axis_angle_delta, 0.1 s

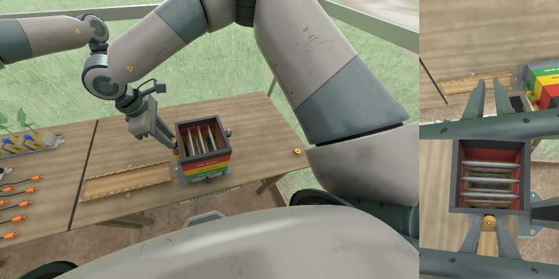R 431 48 246, -3 -29 -96, -99 10 0, 30. L 641 208 250, -34 0 -94, 0 -100 0, 19. Base. Camera 126 -16 658, 55 -14 -82, -25 -97 0

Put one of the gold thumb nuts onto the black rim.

right position: 0.0 -0.1 -0.2; rotation: -0.25 0.34 -0.91 0.2; gripper: 0.0
left position: 0.0 0.0 0.0
base: 0.0 0.0 0.0
